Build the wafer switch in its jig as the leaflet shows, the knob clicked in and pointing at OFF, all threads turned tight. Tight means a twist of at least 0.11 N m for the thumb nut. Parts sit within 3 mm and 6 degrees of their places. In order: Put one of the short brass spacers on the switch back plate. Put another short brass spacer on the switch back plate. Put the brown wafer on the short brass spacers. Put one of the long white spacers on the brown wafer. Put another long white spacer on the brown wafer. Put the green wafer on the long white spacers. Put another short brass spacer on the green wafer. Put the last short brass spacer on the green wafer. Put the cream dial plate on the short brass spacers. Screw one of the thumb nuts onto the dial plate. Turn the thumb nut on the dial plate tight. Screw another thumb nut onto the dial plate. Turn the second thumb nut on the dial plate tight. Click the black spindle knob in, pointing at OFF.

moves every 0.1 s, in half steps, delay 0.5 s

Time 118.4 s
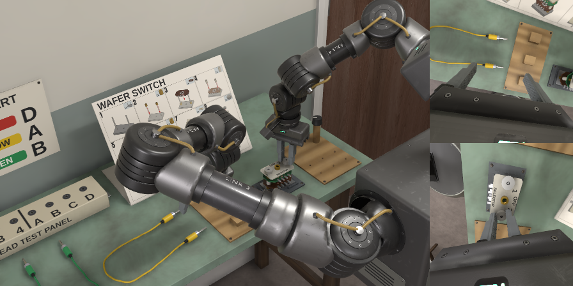C537 R538763570500600500418500558020e595662571 L480752521475591532580500560100e464665455

R501500498499634502500e505528515
R501500498499632502500e505512508
R501500498497632501500e502506504
R501500498498634499500e500500500
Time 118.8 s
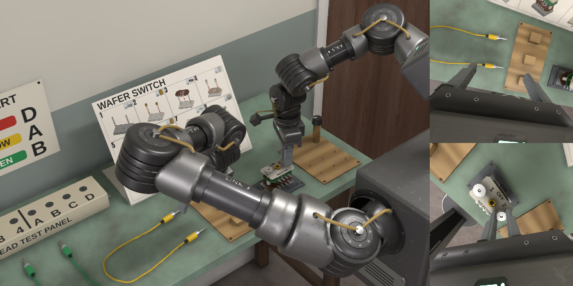C537 R538763570500600500491500600020e596668574 L480752521475591532580500560100e464665455

R501500498498632499500e498500499
R499500497500632500500e498500499
R499500497500634500500e498500499
R499500497500634500500e497506501
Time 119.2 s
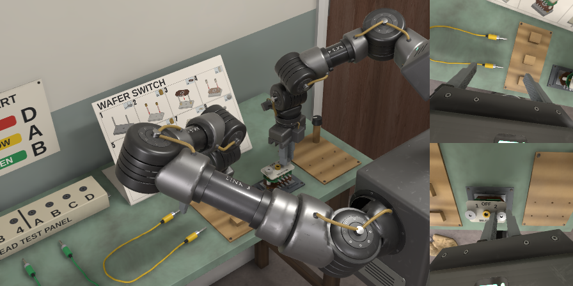C537 R538763570499600500564500577020e597673577 L480752521475591532580501560100e464665455

R499500497498632499500e498502499
R499500497497634501500e500502500
R499500497499632502500e498500499
R499500497500632500500e498500499
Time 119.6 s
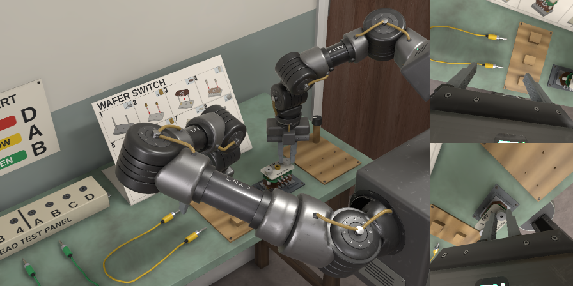C537 R538763570499600500599501486020e597673577 L480752521475591532580501560100e464665455

R499500497500632500500e498500499
R498500499500632500500e499496497
R498500499499632502500e501506503
R498500499499606502500
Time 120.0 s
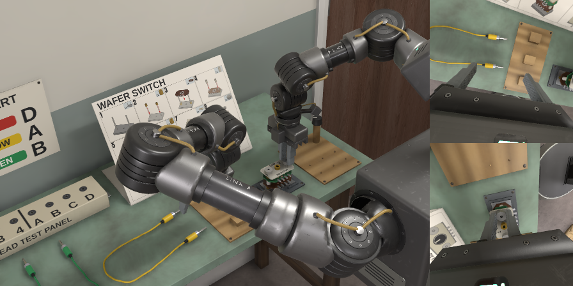C537 R539763570500600500560500420020e597673577 L480752521475591532580501560100e464665455

R498500499499558502500
hold
hold
R500500500500500500500
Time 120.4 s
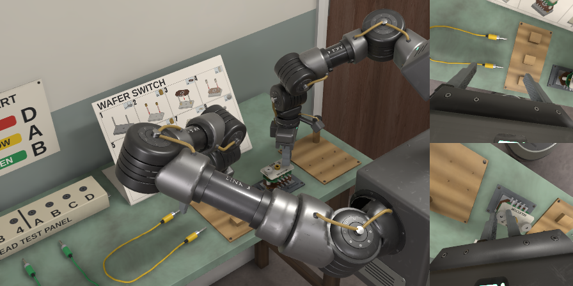C537 R539763570500600501465501406020e596673577 L480752521475591532580501560100e464665455

hold
R500500500500500500510
R500500500500500500507
hold
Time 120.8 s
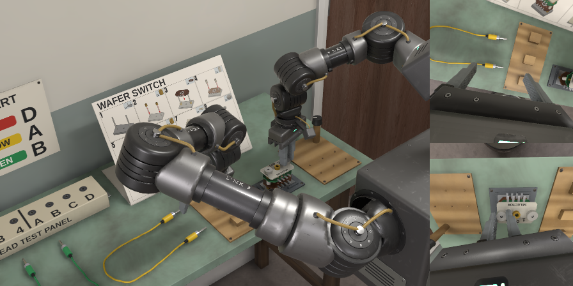C537 R538763570500600501433500426020e596675578 L480752521475591532580501560100e464665455

hold
R500498500500492500500
R500498500500452500500
R500500500500408500500e499476490
R501500498500380500500
R501500498500372500500
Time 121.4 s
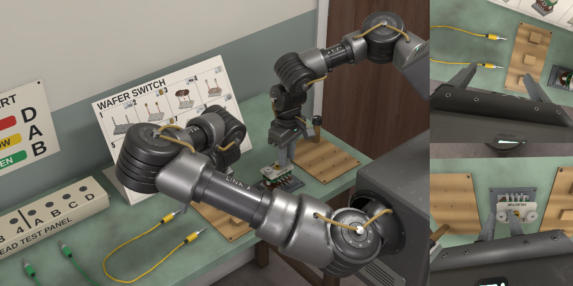C537 R538763570500600500433500426027e596675578 L480752521475591532580501560100e464665455

R501498498500370500500e496466483
R500500500500372500500
R500500500500372500500
R500500500500370500500
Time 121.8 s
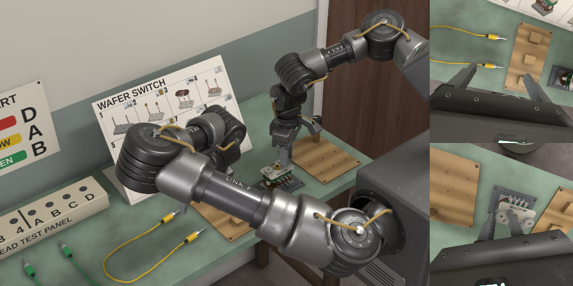C537 R538763570500600500467500406027e596673577 L480752521475591532580501560100e464665455

R500498500502370501500e494470480
R500498500502372501500e495480485
R503500499500374500500e497492493
R503500499500372500500e499498497
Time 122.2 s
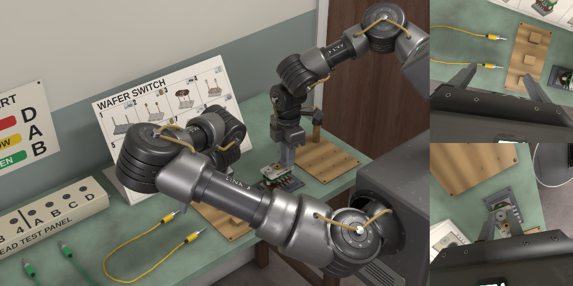C537 R538763570500600500551500414027e596667574 L480752521475591532580501560100e464665455

R501500503500372500500e500500500
R500500500500370500500e499504502
R498500499500374500500e498500499
R500500500500372500500e498500499
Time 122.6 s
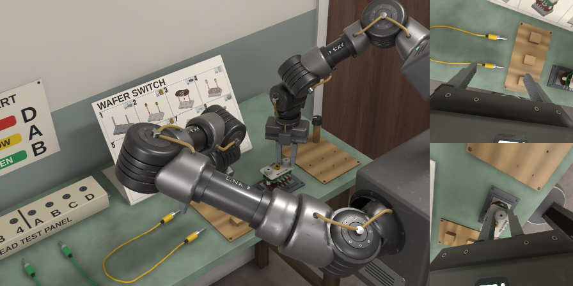C537 R538763569500600500599500484027e595662571 L480752521475591532580500560100e464665455

R500500500502372501500e500500500
R501500498500372500500e501498498
R502500501500372500500e501498498
R502498501500370500500e500500500
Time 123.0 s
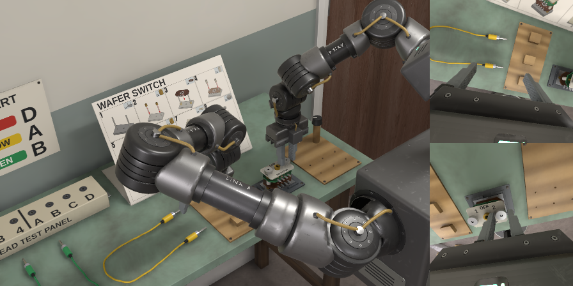C537 R538763570500600499576500565027e595662571 L480752521475591532580501560100e464665455

R500498500500372500500e500498500
R500500500500372500500e500500500
R500500500500372500500e500500500
R500500500500372500500
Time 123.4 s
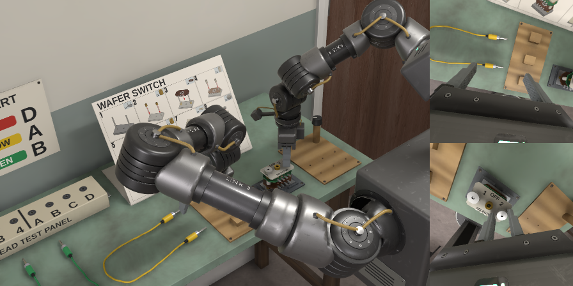C537 R538763569500600500511500599027e594662570 L480752521475591532580501560100e464665455

R500500500500372500500
R501500498500380500500
R501498498500420500500
R500500500500464500482
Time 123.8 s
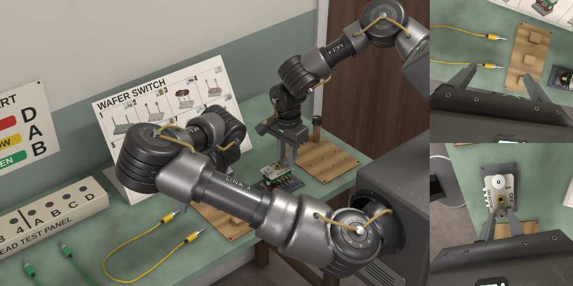C537 R538763570500600500424500565027e594662570 L480752521475591532580500560100e464665455

hold
hold
hold
R500500500500510500500
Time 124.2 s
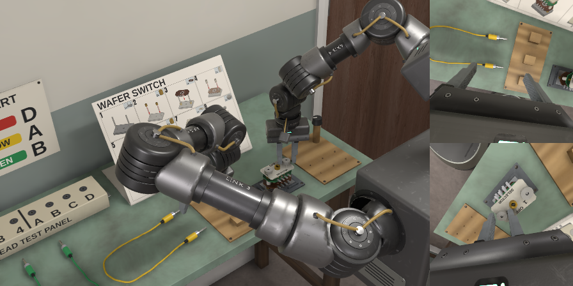C537 R539763569500600500401500488027e593659567 L480752521475591532580500560100e464665455

R500500500500548500500
R500500500500592500500
R500500500500618500500
R500500500500624500500
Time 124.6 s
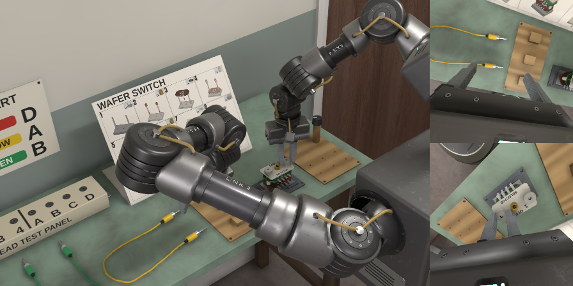C537 R538763570500600500402500480020e593658566 L480752521475591532580501560100e464665455

R501500498500624500500
R501500498499624502500
R503500499499624502500
R503500499499624502500
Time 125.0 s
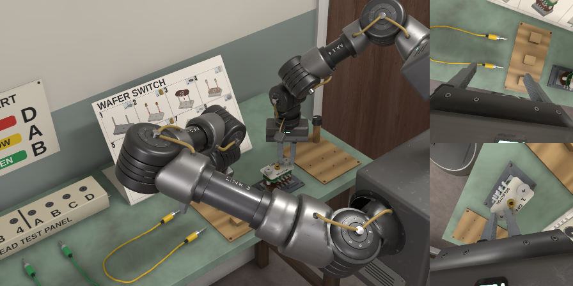C537 R538763570500600500400500510020e594660568 L480752521475591532580500560100e464665455

R501500498498624499500
R501500498498624499500
R501500498498624499500
R502500497499626502500e503510507
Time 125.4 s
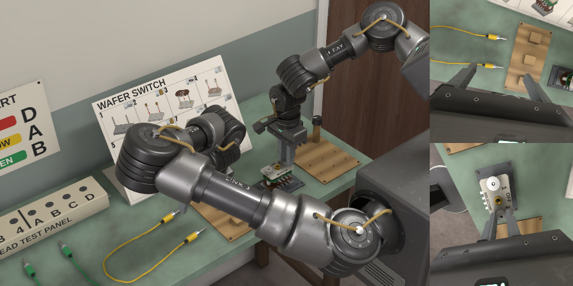C537 R538763570500600500450500587020e595666573 L480752521475591532580500560100e464665455

R502500497499624502500
R502500497497624501500e500498500
R501500498497624501500e500500500
R499500497498624499500e499496497
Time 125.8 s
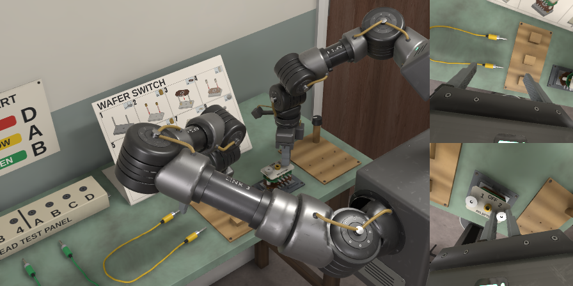C537 R538763570500600500521500598020e596672576 L480752521475591532580500560100e464665455

R499500497500624500500e497500498
R499500497500624500500e498502499
R499500497498624499500e498500499
R499500497498624499500e500502500
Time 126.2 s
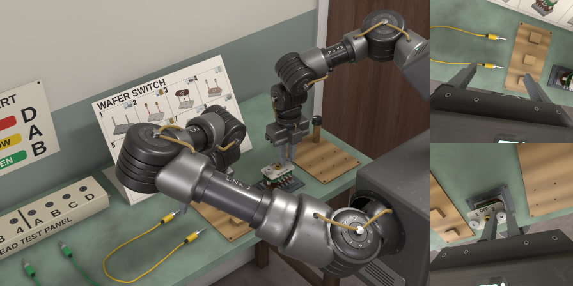C537 R538763570499600500592501539020e597674578 L480752521475591532580501560100e464665455

R499500497500626500500e498500499
R499500497500618500500e502502501
R499500497499592502500e500498500
R499500497499560502500e499494497
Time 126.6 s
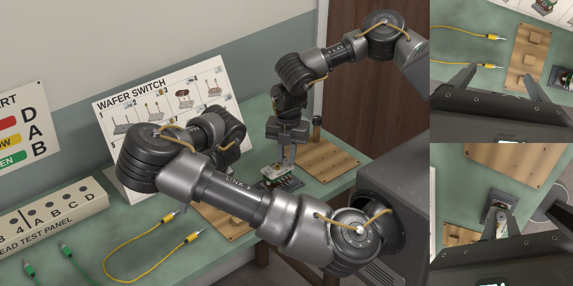C537 R539763570499600500591501458020e597673577 L480752521475591532580501560100e464665455

R499500497500542500500
R498500499500534500500
R498500499500524500500
hold
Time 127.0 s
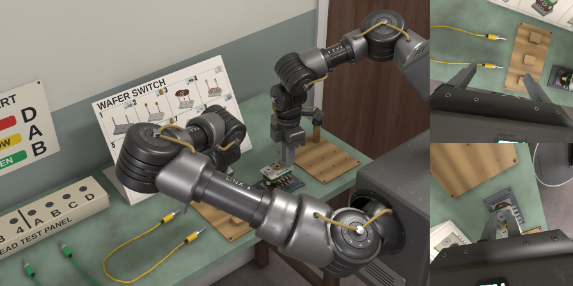C537 R539763570500600500539500408020e596674577 L480752521475591532580501560100e464665455

hold
hold
R498500499500514500500
R498500499500530500500
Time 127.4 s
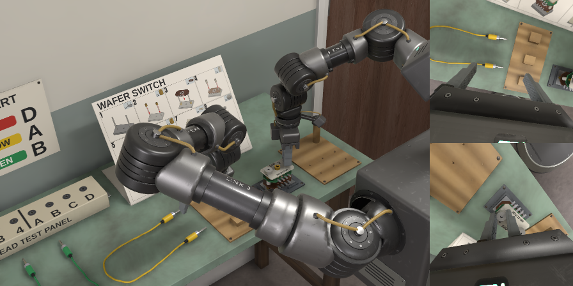C537 R539763570500600500506500400020e596673577 L480752521475591532580501560100e464665455

R498500499500538500500e500498500
R498500499502538501500e500486496
R498500499502536501500
R498500499502536501500
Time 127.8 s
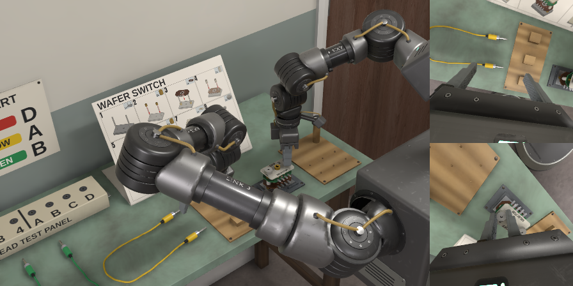C537 R539763570500600500501500400020e596674577 L480752521475591532580501560100e464665455

R498500499500524500500
hold
hold
R498500499500544500500
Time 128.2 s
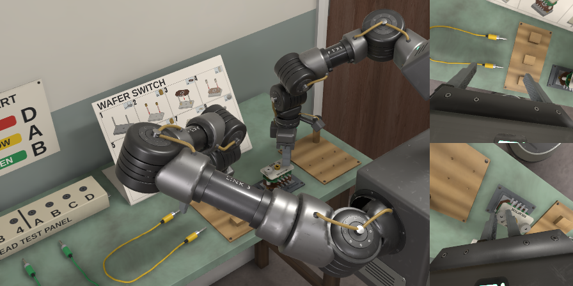C537 R539763570500600500477500403020e596673577 L480752521475591532580501560100e464665455

R498500499500580500510e503514507
R501500498499570502506
R501500498499534502500
R502498501500508500500
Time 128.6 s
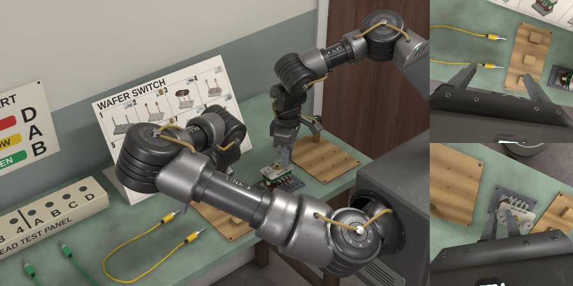C537 R539763570500600501465501406020e596674577 L480752521475591532580501560100e464665455

R501496503500500500517
R504480505500490500500e505476496
R509462513500478500500e513454494
R524454537500454500500e528444501
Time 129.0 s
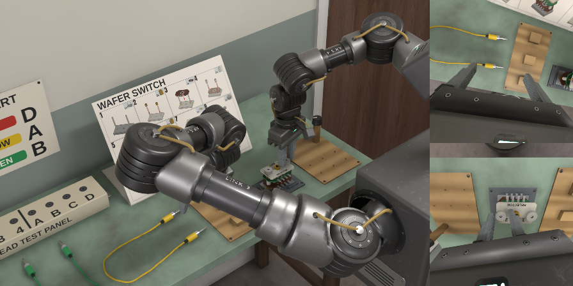C537 R538763570500600500433500426029e596676578 L480752521475591532580500560100e464665455

R539462561500434500500e544452514
R549474576500422500500
R550482582500420500500
R550488582500418500500
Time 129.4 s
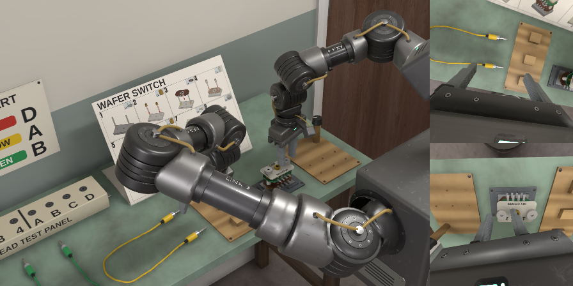C537 R539761570500600500434500424043e597675578 L480752521475591532580500560100e464665455

R550490584500418500500
R552494583501418498500
R550498582501418498500e537496516
R550504582500418500500e537514524
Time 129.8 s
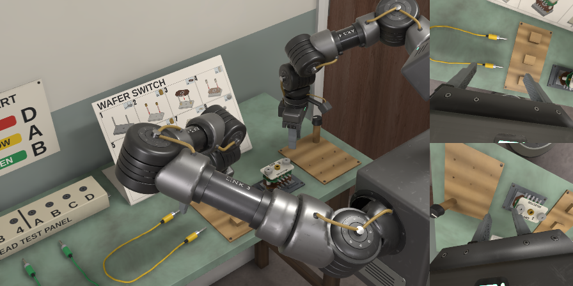C537 R546754582499600500473500404043e604665580 L480752521475591532580501560100e464665455

R548508578500424500500e537526528
R540516564500450500500e525526523
R530520545e516520515
R517516525e507512507
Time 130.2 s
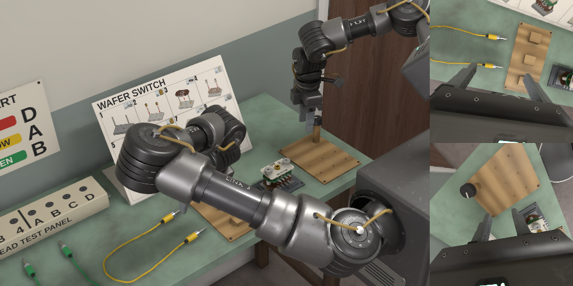C537 R555752596500600500521500402043e613661584 L480752521475591532580500560100e464665455

Re502506504
hold
hold
hold
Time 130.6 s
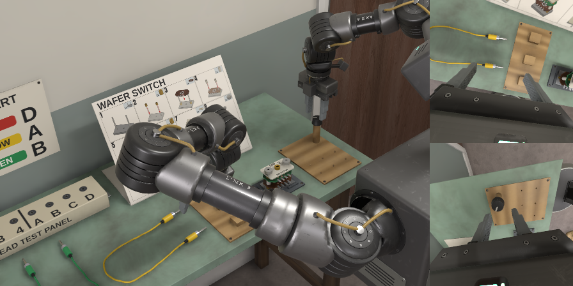C537 R564754611499600499564500423043e620665588 L480752522475591532580501560100e464665455

R498510499
R497522501
R498530499
R498530499
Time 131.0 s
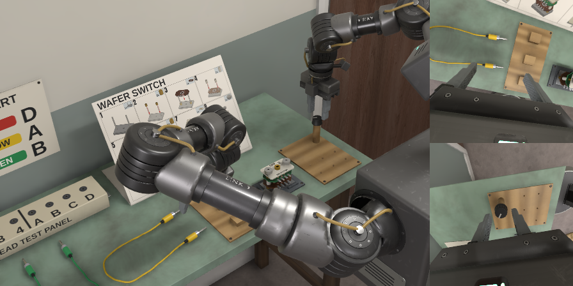C537 R566756614500600500565500424043e620667589 L480752521475591532580500560100e464664455

R500520500
hold
hold
R501498498502500501460
R501500498500500500460
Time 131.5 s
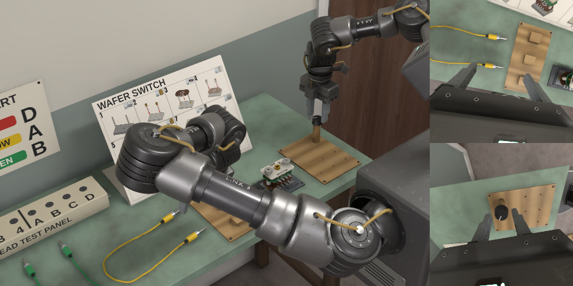C537 R566759614500600500565500424043e620669590 L480752521475591532580500560100e464665455

R500500500500500500460
R500500500500500500463
hold
hold
